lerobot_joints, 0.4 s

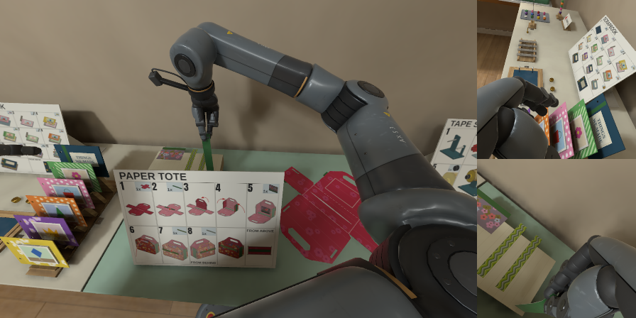R joints 85 46 -57 86 -102 102 -106, 538 -31 259, -35 13 -93, 87 -32 -38, 0, tips 17 40 124, 24 53 125, 6 53 124, -14 42 56. L joints -39 95 68 126 -104 87 -53, 458 352 345, 64 -28 -72, -16 -96 23, 96, tips 17 13 122, 29 -106 123, 6 -107 125, -18 -107 121. Torso joints 629. Base. Head -16 46. Camera 128 -22 565, 67 -19 -72, -28 -96 0
{"right_j1.pos": 85.1, "right_j2.pos": 46.5, "right_j3.pos": -57.1, "right_j4.pos": 85.7, "right_j5.pos": -101.8, "right_j6.pos": 102.1, "right_j7.pos": -106.4, "right_grip.pos": 0, "right_thumb_x.pos": 16.8, "right_thumb_y.pos": 39.6, "right_thumb_z.pos": 123.6, "right_index_x.pos": 24.0, "right_index_y.pos": 52.7, "right_index_z.pos": 124.8, "right_middle_x.pos": 5.6, "right_middle_y.pos": 53.0, "right_middle_z.pos": 124.1, "right_ring_x.pos": -13.5, "right_ring_y.pos": 42.3, "right_ring_z.pos": 56.2, "left_j1.pos": -38.8, "left_j2.pos": 94.5, "left_j3.pos": 67.7, "left_j4.pos": 125.6, "left_j5.pos": -104.4, "left_j6.pos": 87.2, "left_j7.pos": -52.7, "left_grip.pos": 100, "left_thumb_x.pos": 16.9, "left_thumb_y.pos": 12.7, "left_thumb_z.pos": 122.0, "left_index_x.pos": 29.1, "left_index_y.pos": -106.0, "left_index_z.pos": 123.5, "left_middle_x.pos": 5.6, "left_middle_y.pos": -107.0, "left_middle_z.pos": 124.6, "left_ring_x.pos": -18.0, "left_ring_y.pos": -107.0, "left_ring_z.pos": 121.0, "t1.pos": 628.7, "forward.pos": 0.0, "left.pos": 0.0, "turn_left.pos": 0.0, "pan.pos": -16.1, "tilt.pos": 46.0}

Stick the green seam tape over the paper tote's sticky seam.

{"right_j1.pos": 79.4, "right_j2.pos": 50.9, "right_j3.pos": -51.3, "right_j4.pos": 86.1, "right_j5.pos": -95.8, "right_j6.pos": 99.2, "right_j7.pos": -89.8, "right_grip.pos": 0, "right_thumb_x.pos": 17.7, "right_thumb_y.pos": 46.8, "right_thumb_z.pos": 121.4, "right_index_x.pos": 24.0, "right_index_y.pos": 49.1, "right_index_z.pos": 123.5, "right_middle_x.pos": 5.6, "right_middle_y.pos": 51.4, "right_middle_z.pos": 122.7, "right_ring_x.pos": -13.4, "right_ring_y.pos": 42.3, "right_ring_z.pos": 56.1, "left_j1.pos": -38.8, "left_j2.pos": 94.5, "left_j3.pos": 67.7, "left_j4.pos": 125.6, "left_j5.pos": -104.4, "left_j6.pos": 87.2, "left_j7.pos": -52.8, "left_grip.pos": 100, "left_thumb_x.pos": 16.8, "left_thumb_y.pos": 12.6, "left_thumb_z.pos": 122.0, "left_index_x.pos": 29.1, "left_index_y.pos": -105.9, "left_index_z.pos": 123.5, "left_middle_x.pos": 5.6, "left_middle_y.pos": -106.9, "left_middle_z.pos": 124.6, "left_ring_x.pos": -18.0, "left_ring_y.pos": -107.0, "left_ring_z.pos": 121.0, "t1.pos": 628.7, "forward.pos": 0.0, "left.pos": 0.0, "turn_left.pos": 0.0, "pan.pos": -16.2, "tilt.pos": 46.0}
